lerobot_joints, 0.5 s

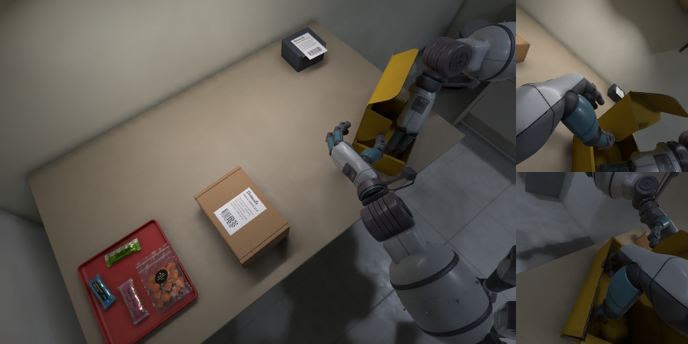R joints 62 44 -44 98 80 -68 -52, 692 -173 22, 11 0 -99, 12 99 1, 91, tips 19 2 153, 30 114 154, 6 113 155. L joints 58 25 -38 90 75 -35 45, 803 -59 138, -7 -95 -30, -100 5 5, 70, tips 21 -8 153, 29 -99 154, 6 -98 154. Torso joints 470. Base. Camera 846 435 776, 22 -40 -89, -91 -41 -4
{"right_j1.pos": 61.7, "right_j2.pos": 44.0, "right_j3.pos": -43.7, "right_j4.pos": 97.7, "right_j5.pos": 80.3, "right_j6.pos": -68.4, "right_j7.pos": -51.8, "right_grip.pos": 76, "right_thumb_x.pos": 19.4, "right_thumb_y.pos": 2.2, "right_thumb_z.pos": 152.9, "right_index_x.pos": 30.3, "right_index_y.pos": 113.6, "right_index_z.pos": 153.9, "right_middle_x.pos": 5.7, "right_middle_y.pos": 112.7, "right_middle_z.pos": 154.5, "left_j1.pos": 57.5, "left_j2.pos": 24.9, "left_j3.pos": -37.6, "left_j4.pos": 90.0, "left_j5.pos": 75.3, "left_j6.pos": -35.2, "left_j7.pos": 44.7, "left_grip.pos": 59, "left_thumb_x.pos": 21.3, "left_thumb_y.pos": -8.3, "left_thumb_z.pos": 153.4, "left_index_x.pos": 29.4, "left_index_y.pos": -98.9, "left_index_z.pos": 154.2, "left_middle_x.pos": 6.3, "left_middle_y.pos": -98.3, "left_middle_z.pos": 154.0, "t1.pos": 469.7, "forward.pos": 0.0, "left.pos": 0.0, "turn_left.pos": 0.0}

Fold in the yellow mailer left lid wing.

{"right_j1.pos": 61.3, "right_j2.pos": 43.8, "right_j3.pos": -43.9, "right_j4.pos": 97.1, "right_j5.pos": 80.0, "right_j6.pos": -68.0, "right_j7.pos": -52.2, "right_grip.pos": 75, "right_thumb_x.pos": 21.5, "right_thumb_y.pos": 3.1, "right_thumb_z.pos": 153.2, "right_index_x.pos": 30.3, "right_index_y.pos": 112.9, "right_index_z.pos": 154.1, "right_middle_x.pos": 5.7, "right_middle_y.pos": 113.0, "right_middle_z.pos": 154.5, "left_j1.pos": 58.0, "left_j2.pos": 27.1, "left_j3.pos": -35.7, "left_j4.pos": 89.3, "left_j5.pos": 81.0, "left_j6.pos": -37.5, "left_j7.pos": 40.5, "left_grip.pos": 55, "left_thumb_x.pos": 21.5, "left_thumb_y.pos": -13.1, "left_thumb_z.pos": 153.4, "left_index_x.pos": 29.3, "left_index_y.pos": -99.0, "left_index_z.pos": 154.2, "left_middle_x.pos": 6.3, "left_middle_y.pos": -98.4, "left_middle_z.pos": 154.0, "t1.pos": 469.2, "forward.pos": 0.1, "left.pos": -0.1, "turn_left.pos": 0.0}
